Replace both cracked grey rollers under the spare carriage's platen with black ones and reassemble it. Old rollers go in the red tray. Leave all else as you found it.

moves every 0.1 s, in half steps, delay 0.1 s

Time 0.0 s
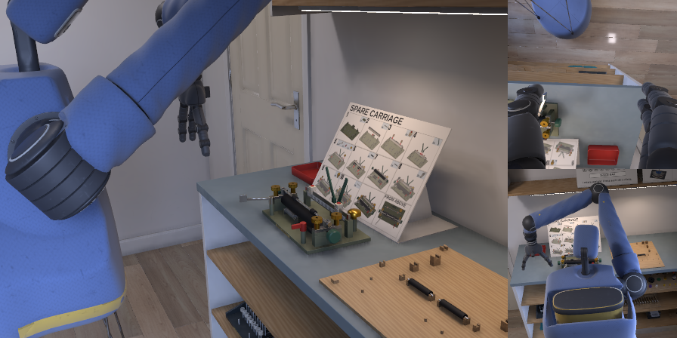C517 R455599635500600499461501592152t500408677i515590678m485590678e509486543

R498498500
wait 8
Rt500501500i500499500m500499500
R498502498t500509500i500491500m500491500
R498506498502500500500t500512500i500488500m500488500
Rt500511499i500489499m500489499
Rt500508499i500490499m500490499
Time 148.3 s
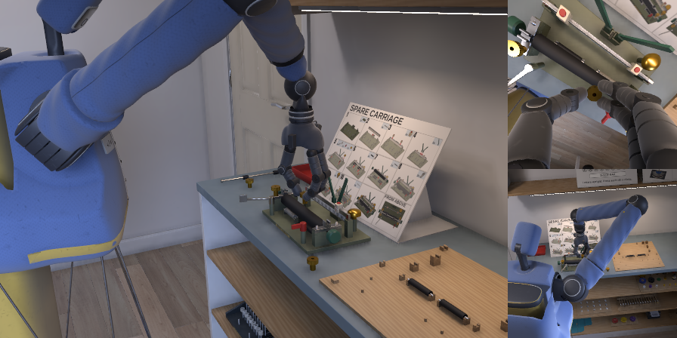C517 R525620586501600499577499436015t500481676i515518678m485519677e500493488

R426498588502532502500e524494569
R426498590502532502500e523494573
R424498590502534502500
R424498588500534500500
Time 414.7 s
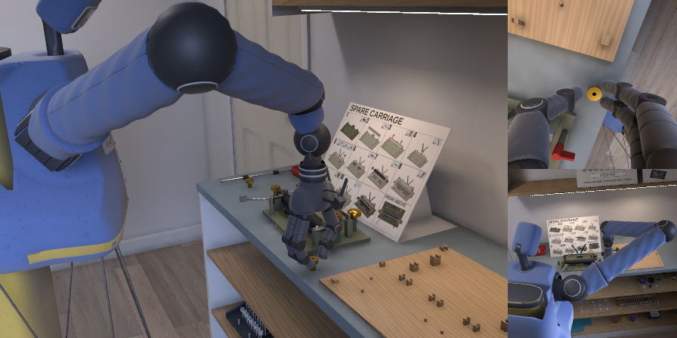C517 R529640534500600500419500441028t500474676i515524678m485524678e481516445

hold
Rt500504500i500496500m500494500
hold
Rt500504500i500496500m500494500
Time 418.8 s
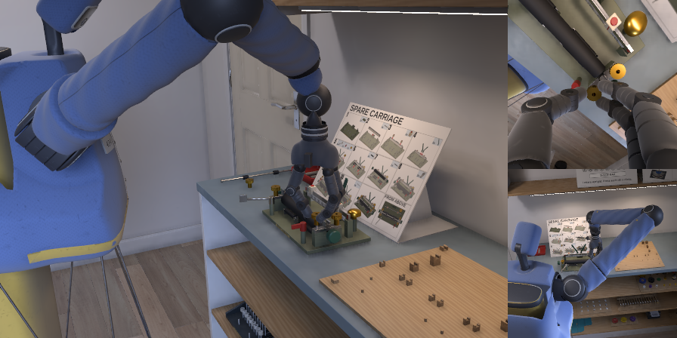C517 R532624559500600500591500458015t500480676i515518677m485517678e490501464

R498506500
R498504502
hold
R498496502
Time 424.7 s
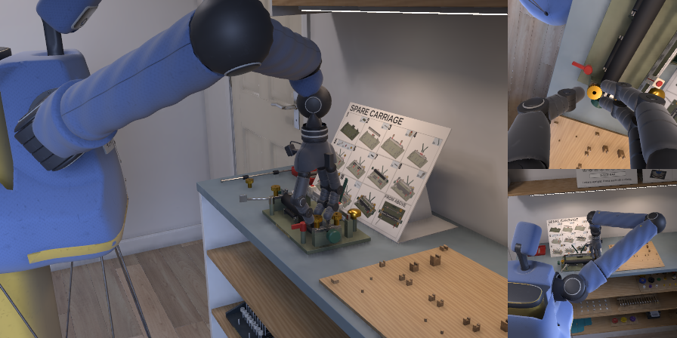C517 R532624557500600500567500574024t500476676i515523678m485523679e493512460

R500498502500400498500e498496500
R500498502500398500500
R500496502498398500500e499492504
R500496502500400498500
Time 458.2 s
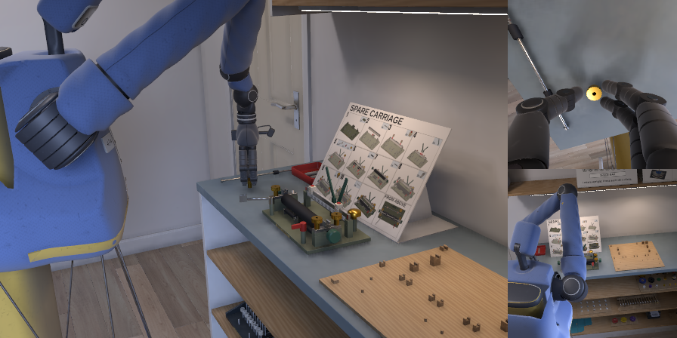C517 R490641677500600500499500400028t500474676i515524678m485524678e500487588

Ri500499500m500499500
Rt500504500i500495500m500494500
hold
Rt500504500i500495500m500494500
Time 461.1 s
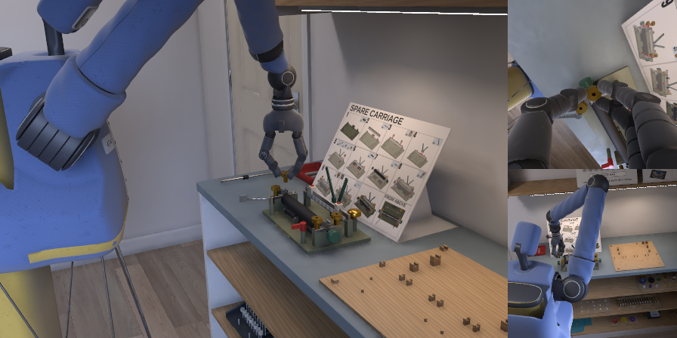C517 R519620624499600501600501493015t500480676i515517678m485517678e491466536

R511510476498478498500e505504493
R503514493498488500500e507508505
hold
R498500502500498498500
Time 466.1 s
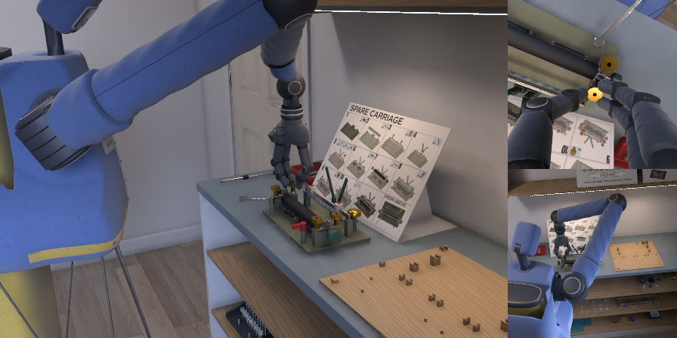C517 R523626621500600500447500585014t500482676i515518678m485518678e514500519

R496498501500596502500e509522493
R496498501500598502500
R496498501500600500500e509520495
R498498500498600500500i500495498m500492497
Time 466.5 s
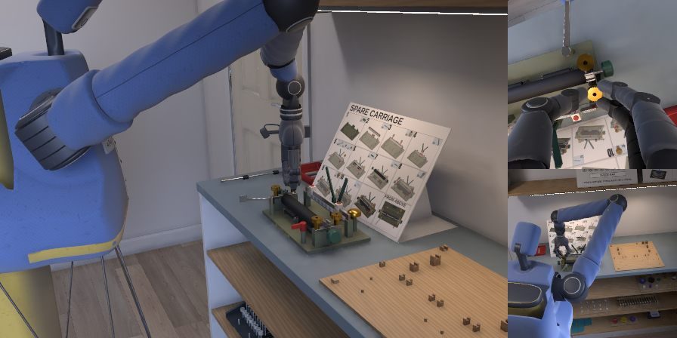C517 R522626621500600501514499599013t500481676i515517678m485517678e516504517

R498498502498600500500t500503499i500497499m500496499e510520497
R498498502500598500500t500500499i500501500m500501500
R498498500500590500500t500499500i500502500m500502500
R498498500500556500500t500498500i500503500m500504500e505512495
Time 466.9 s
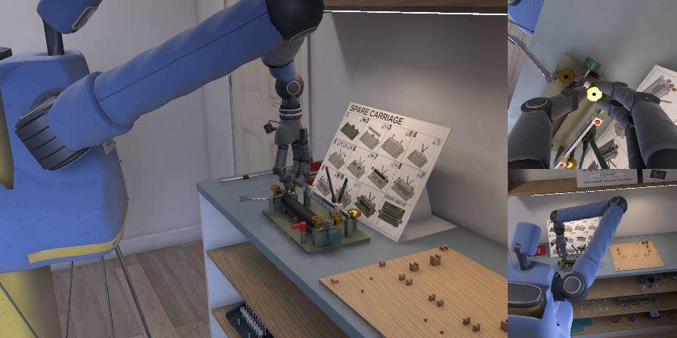C517 R522626621500600500575500566015t500480676i515518678m485518678e518508516

Rt500497500i500504500m500504500
hold
Ri500502500
Rt500501500i500502500m500502500
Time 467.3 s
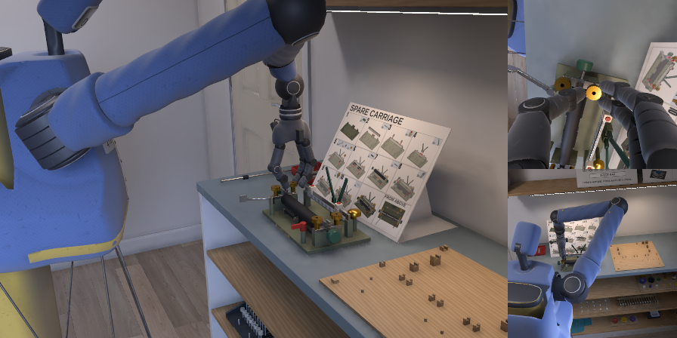C517 R522626621500600500585500553023t500477676i515522678m485522678e518508517

Rt500500501
Rt500499501
R496498503
Rt500499500
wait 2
R498496500500462500500
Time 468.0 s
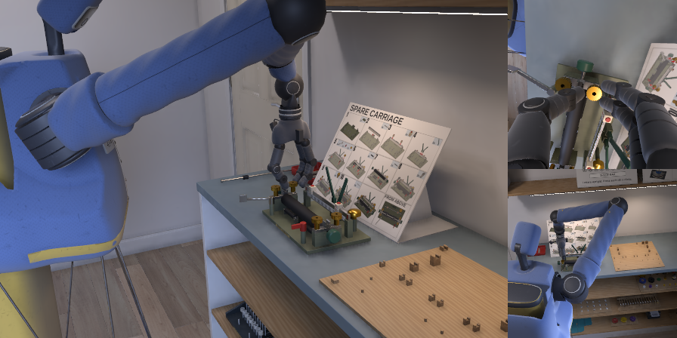C517 R521626621500600500585500553025t500476677i515523678m485523678e518508517

R500496500500422500500e494488499
R500494500500402500500
R500492502500400498500e490480503
R500492502500402498500e490480503
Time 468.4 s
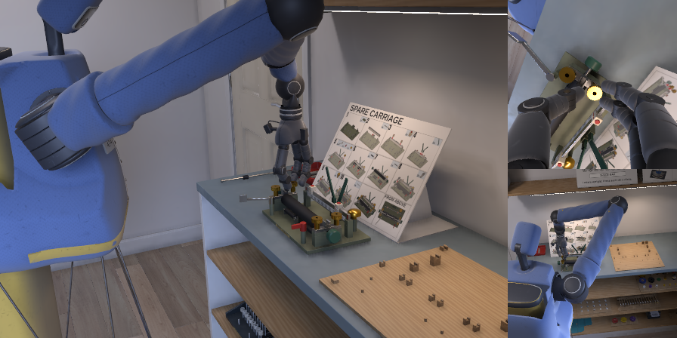C517 R522625621500600500553500585025t500476677i515523678m485523678e517506517

R500494502500402500500e490482503
R498496502500400500500
R500498502500402498500e493484505
R500498502500402498500
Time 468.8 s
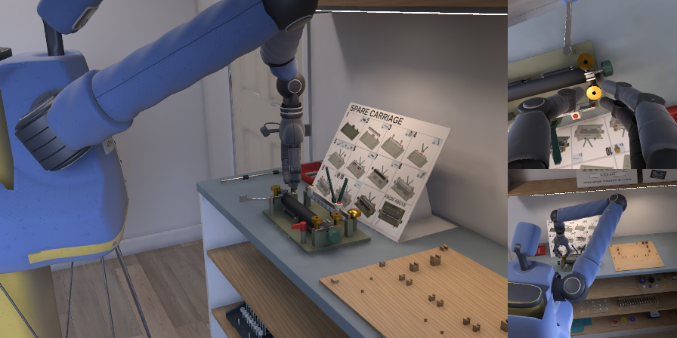C517 R522625621500600500485500599025t500476677i515523678m485523678e515501518

R499498504500400500500e491480507
R498498502500400500500
R499496504500398498500e489478510
R498498502500398498500
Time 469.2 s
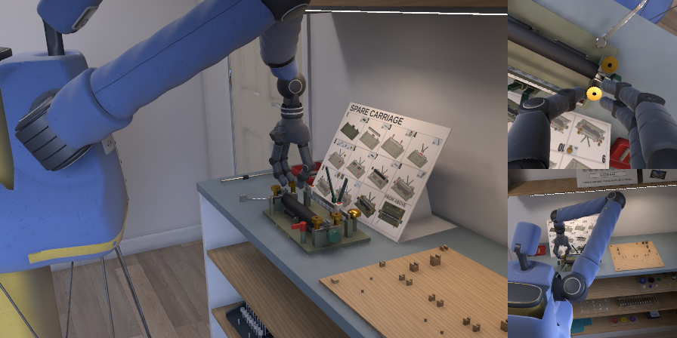C517 R523625621500600500424500565025t500476677i515523678m485523678e513497520

R499496504500398498500e489478510
R499496504500398500500
R497498505500398500500e490478512
R497498505500396500500
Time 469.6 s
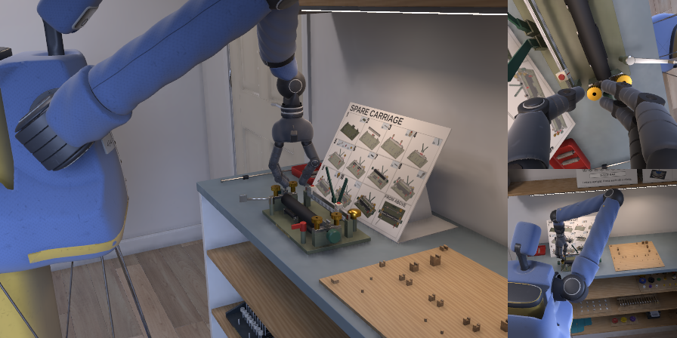C517 R523625622500600500400500497025t500476677i515523678m485523678e510492522

R497496505500396498500e488478512
R497496505502396498500e485478510
R496498503502398498500
R496498503500398500500
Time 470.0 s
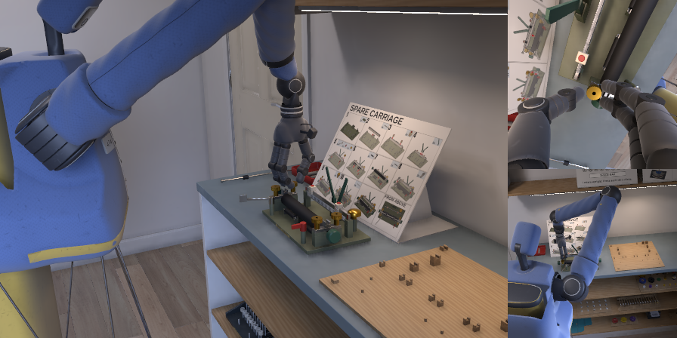C517 R523625622500600500436500423025t500476677i515523678m485523678e507485526

R494498503500398500500e486478516
R494496503500396500500
R494496501500398498500
R494498501500396498500e486480512
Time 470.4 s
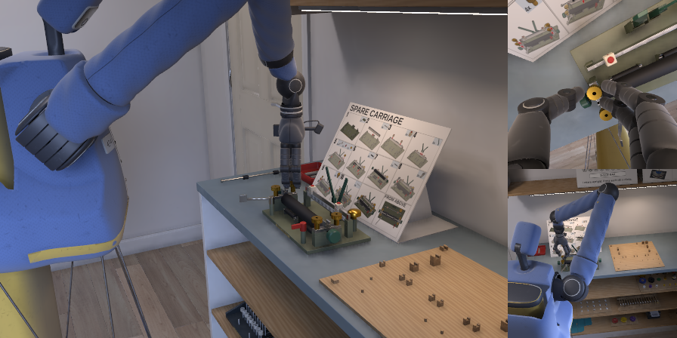C517 R522625622500600500504500400025t500476677i515523678m485523678e503480529

R496498501500396498500
R496498501500396500500e482478515
R496498499500398500500
R496500501500398500500t500503500i500497500m500496500e484478514
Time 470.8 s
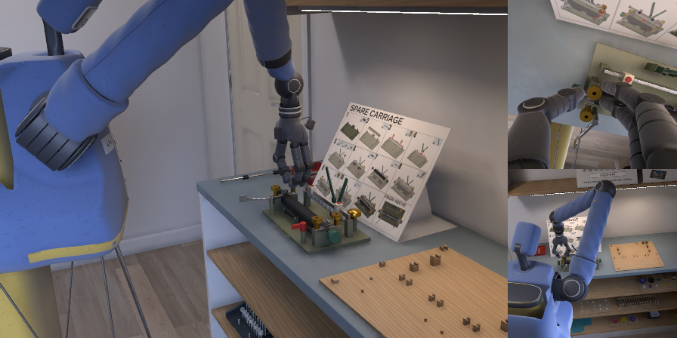C517 R522625622500600500564500423025t500476677i515523678m485523678e500476532

R496502499500398500500t500505500i500494500m500494500
R498502498500396500500t500505500e484480518
R496500499500416500500t500501499i500499499m500498499
R496498503502456500500t500503499i500498499m500497499
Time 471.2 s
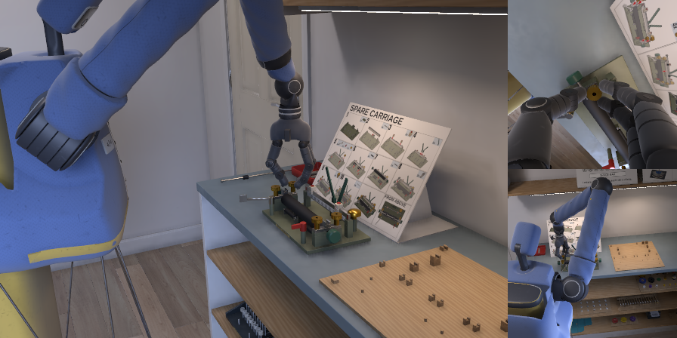C517 R521626622500600500600500495017t500480677i515519679m485519679e496471537

Rt500506498i500495498m500495498
R498498502500498500500
Rt500504499i500496499
hold
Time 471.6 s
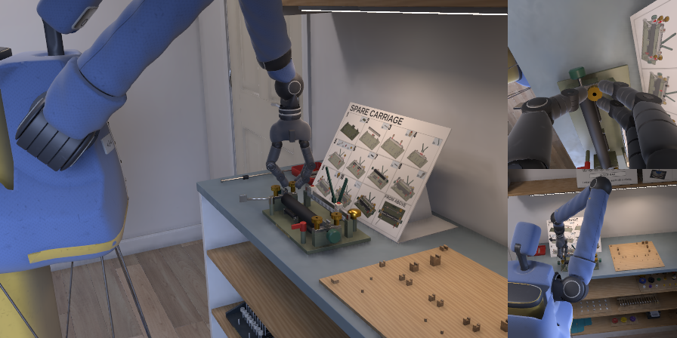C517 R521626621500600500600500507014t500481676i515519678m485518678e495470537

R498496502500520500500t500506498i500495498m500495498
R498498502500558500500t500508497i500494498m500493498e514516488
R499498504500590500500t500509496i500493497m500492497
R499498504500602500500t500510496i500493498m500491497
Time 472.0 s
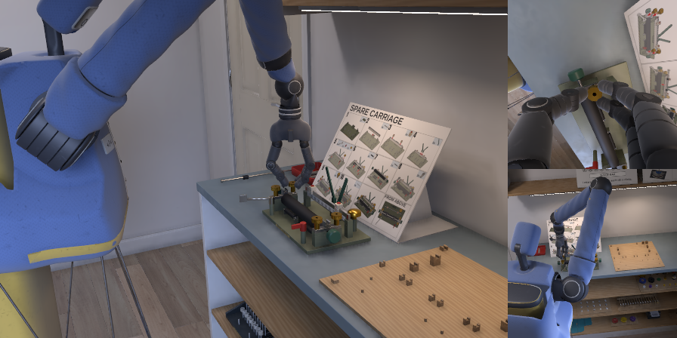C517 R521626622500600500599500489014t500481676i515518677m485518678e496472536

R499498504500602500500e522528483
R501496504500602500500
R500498502498604500500e520526485
R500498502500604500500
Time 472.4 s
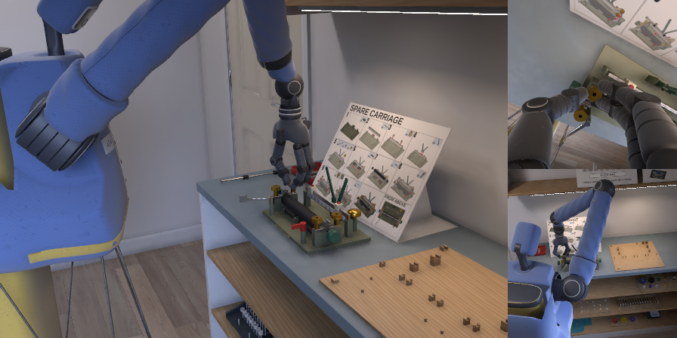C517 R522626622500600500566500425013t500482676i515517677m485517678e501477532

R500498502500604500500e520526483
R500498502500602500500
R500496500500604502500
R500498500500604502500e519530481
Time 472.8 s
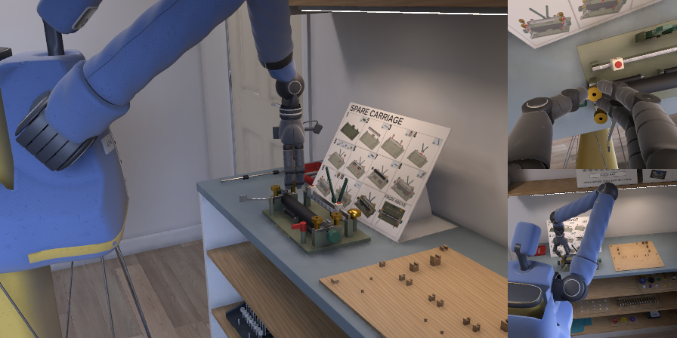C517 R522626622500600500489500401013t500482676i515517677m485517678e506484527

R500498500498602500500
R500496500498602500500
R500498500500604500500e516528486
R500498498500604500500
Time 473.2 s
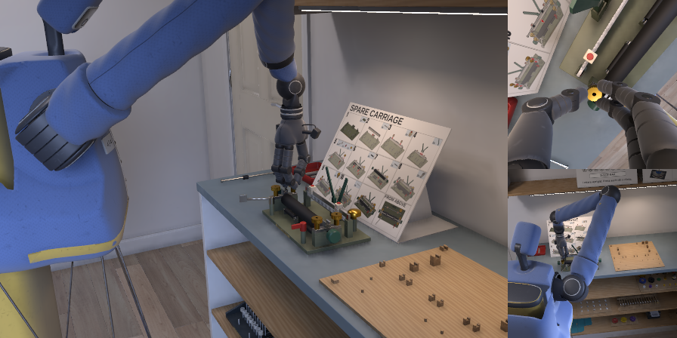C517 R523626622500600500431500428013t500481676i515517677m485517678e508488525

R498496498500602500500e514524488
R498498498500604502500
R498498498500604502500e514528488
R498498498498602500500
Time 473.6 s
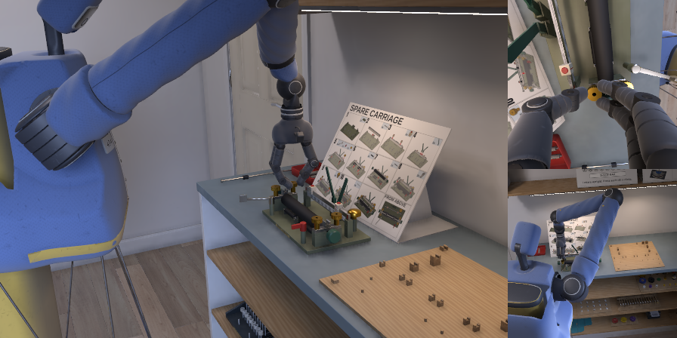C517 R523626622500600501400500494013t500481676i515517677m485517678e511493522

R496496499498600500500
R496496499500600500500e512526486
R496498499500600500500
R496498501500598500500e511522492
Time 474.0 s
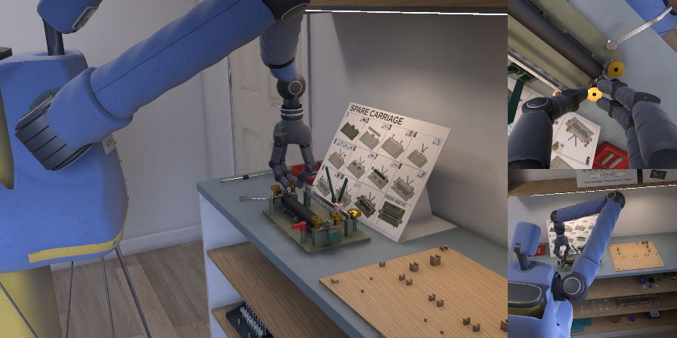C517 R523626621500600500422500562013t500482676i515517678m485517678e513498520

R496496501500598502500
R496496501500600502500e509522493
R496498501500600500500
R496496503500600500500
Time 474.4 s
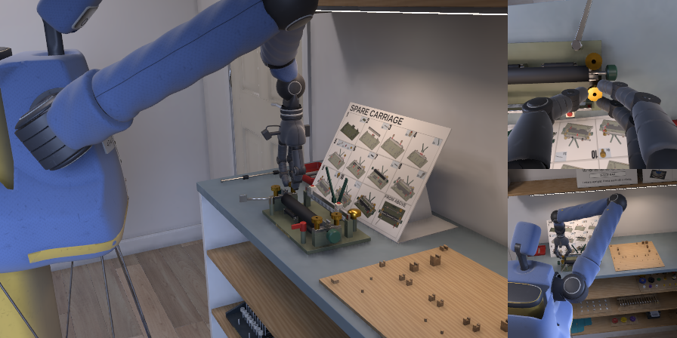C517 R522626621500600500481500598013t500482676i515517678m485518678e515502518

R496498503500600500500e511524492
R496498503500600502500t500506498i500496499m500494498
R496496503498600500500t500502500i500499500m500499500e508516499
R496498503498598500500t500499500i500501500m500501500
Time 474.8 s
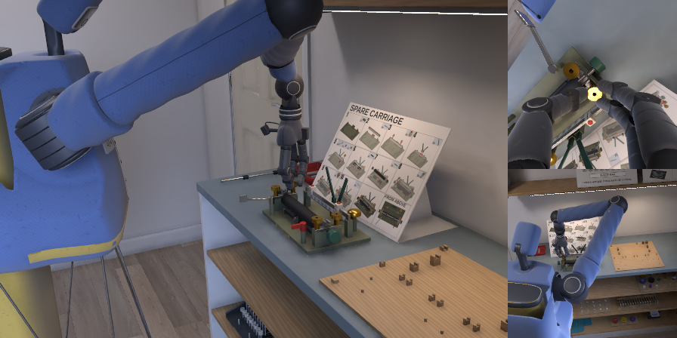C517 R521626621500600500558500582013t500482676i515518678m485517678e518507517

R496498503500570500500t500498500i500502500m500503500
R498498500500532500500t500497500i500504500m500504500
Rt500497500
Rm500502500
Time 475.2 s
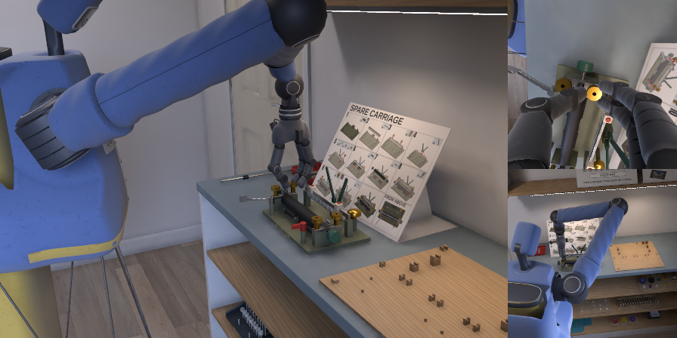C517 R521626621500600500586500552020t500479676i515521678m485521678e519509517

R496498503500498500500t500499499i500501499
R498496502500470500500e497494496
R500494502500432500500i500501500m500501500
R500492502500408498500t500499501e492482501
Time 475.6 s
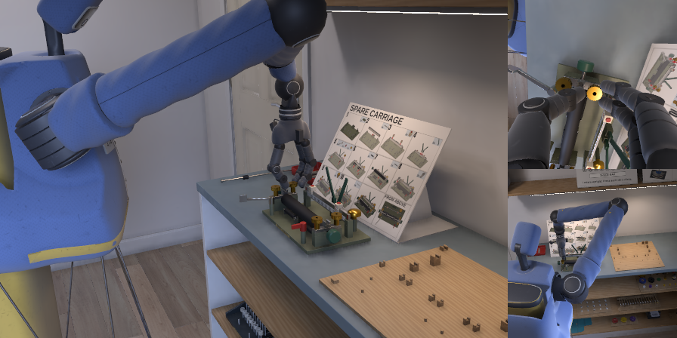C517 R521626621500600500582500558022t500477676i515522677m485522678e518508517

R498494500500402498500e490480501
R498494500500402500500t500499501
R500496502500402500500e492482501
R500498502500402500500
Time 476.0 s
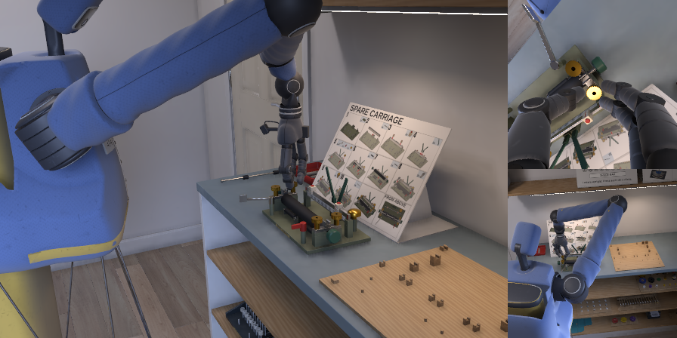C517 R522625621500600500518500598024t500476677i515523678m485523678e516503518

R500496502500400498500e491480505
R500496502500400498500
R499496504500402500500e491480505
R499498504500402500500
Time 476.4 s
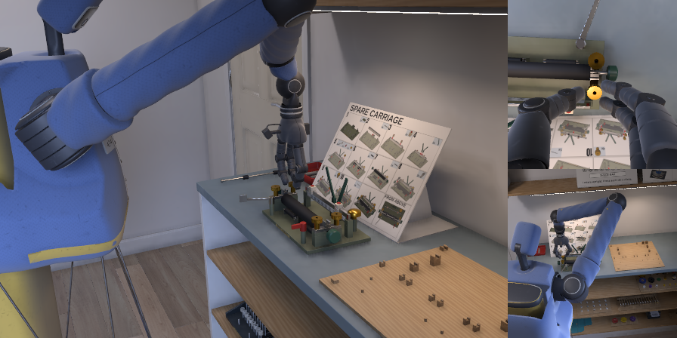C517 R522625621500600500457500590024t500476677i515523678m485523678e514500519

R500498502500402498500e489480508
R499498504500402498500
R499496504500400498500e489480510
R499496504500398500500
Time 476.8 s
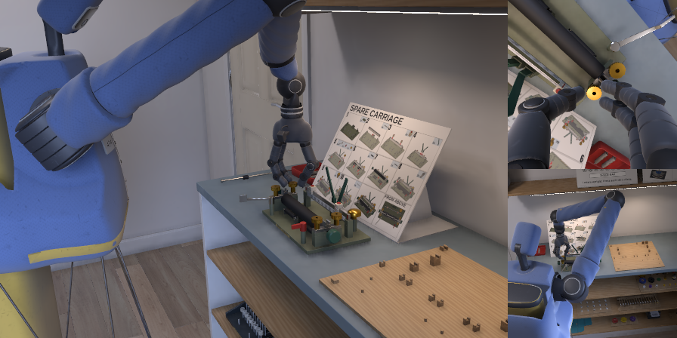C517 R523625622500600500405500532024t500476677i515523678m485523678e511494522

R498498502500396500500e489478510
R497498505500398500500
R497496505500396498500e488476512
R495498505502396498500
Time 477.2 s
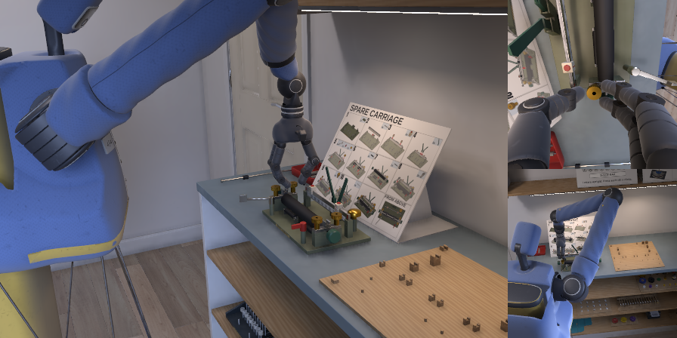C517 R523625622500600500409500459024t500476677i515523678m485523678e509489525

R496498503500396500500e487478510
R496496503500396500500
R497496505500396498500e484476514
R494498503502398498500
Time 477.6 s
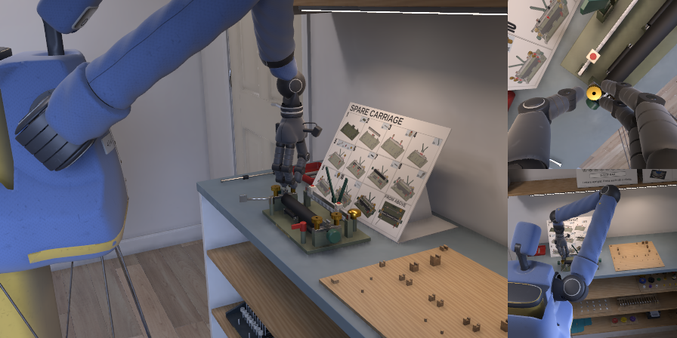C517 R522625622500600500461500408024t500476677i515523678m485523678e506484527

R494496501500398500500e484476512
R494498501500398500500
R494496503500398498500e484476516
R496498501500396498500
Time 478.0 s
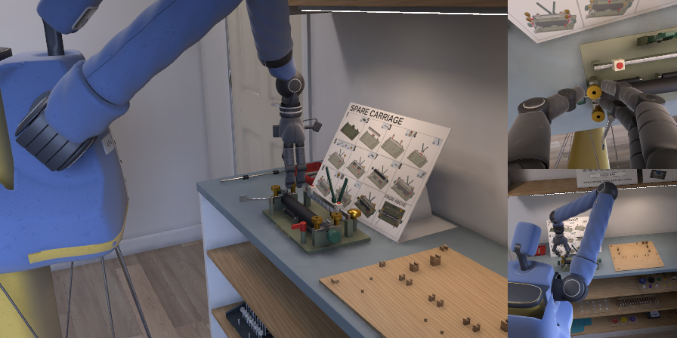C517 R522625623500600500533500406024t500476677i515523678m485523678e502478531

R496498501500398500500e484478514
R496500499500396500500
R496500499500398500500t500505500i500495500m500494500e484480516
R496502499500396500500
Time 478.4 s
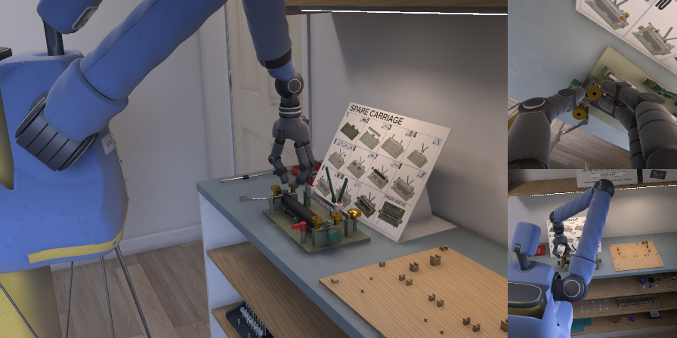C517 R521625622500600500588500453024t500476677i515523678m485523678e498473534

R498502500502404500500t500505500i500495500e486482516
R498500500500438500500t500501499i500500499m500499499
R496498503500476500500t500504498i500497499m500496498
Rt500508496i500494497m500493497
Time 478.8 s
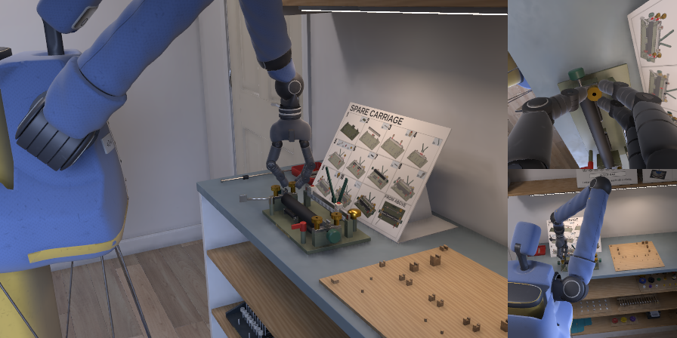C517 R521625622500600500600500506016t500480676i515519678m485519678e495470537

Rt500507497i500495498m500494497
R498496502500508500500t500508497i500495498m500492497
R498496502500542500500t500505498i500497499m500494498
R499496504500578500500
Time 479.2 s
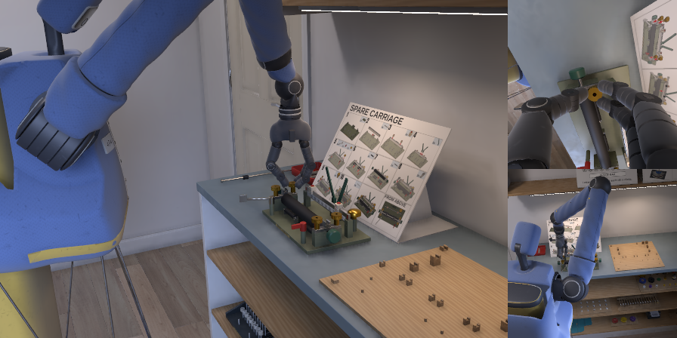C517 R521626622500600500600500505014t500482675i515518677m485518678e496470537

R499498504500598500500e521528481
R499498504500604500500t500507498i500496499m500493498
R499496504500604500500t500508497i500495498m500492497
R498496502500604500500e522528485
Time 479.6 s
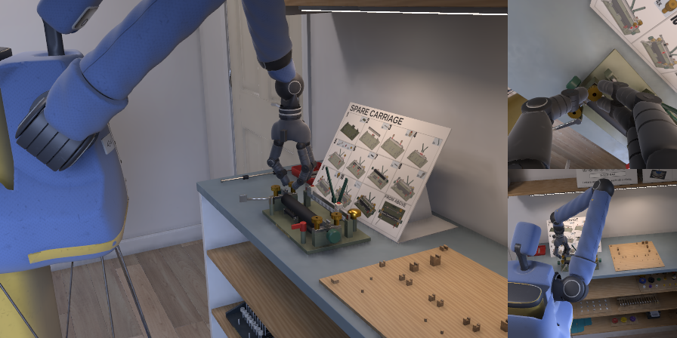C517 R521626622500600500578500437014t500482676i515518677m485518678e501477532

R500498502498604500500t500509497i500494498m500490497
R500496502498604500500
R500498502500602500500e520528483
R500498500500604500500
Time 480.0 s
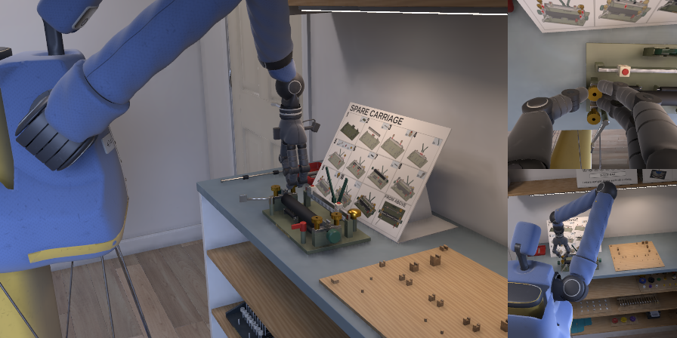C517 R522626623500600500524500403013t500482676i515517677m485518678e504481530

R498496500500602500500e518528485
R500498500500604502500
R498498500500602502500e516526486
R498498500498602500500
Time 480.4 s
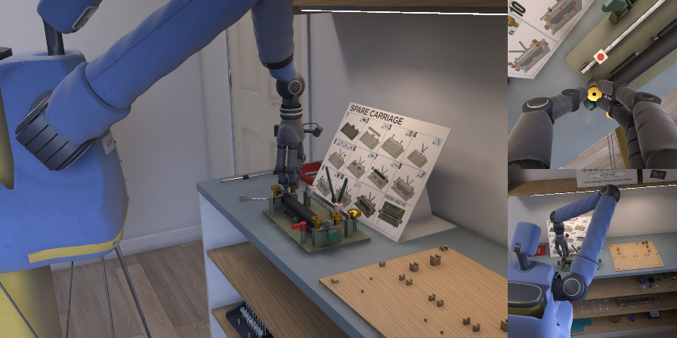C517 R523626622500600501443500418013t500482676i515517677m485518678e508487525

R498496500498602500500
R498498500500604500500e516530486
R498498498500604502500
R498496500500604502500e514526488
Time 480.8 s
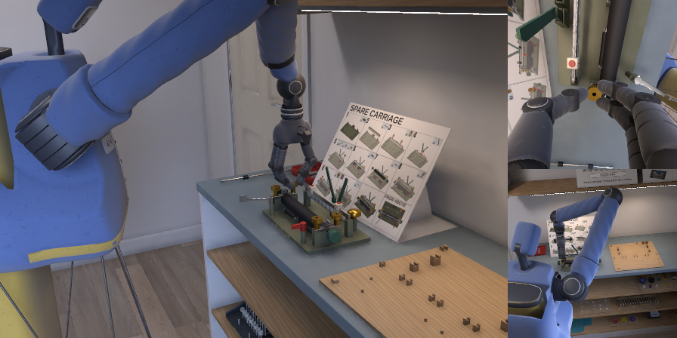C517 R523626622500600500405500468013t500482676i515517677m485518678e510491523

R498498500498602500500
R496498501498602500500e513524492
R496498501500600500500
R496496501500600500500e512526486
